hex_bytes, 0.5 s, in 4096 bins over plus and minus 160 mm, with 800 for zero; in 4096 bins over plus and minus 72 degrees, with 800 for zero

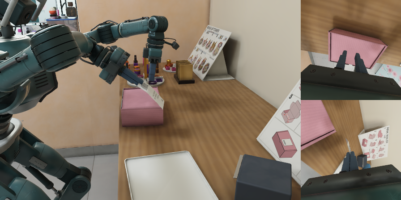R -45 266 847, 81 58 -9, 58 -81 -6, 0. L -4 307 1051, -14 99 0, 6 1 -100, 26. Base. Camera 1259, -1 36 93, 100 3 0

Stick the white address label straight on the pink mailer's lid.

CF76906967DD8C6770FFF81B907873800800800C3C800800800
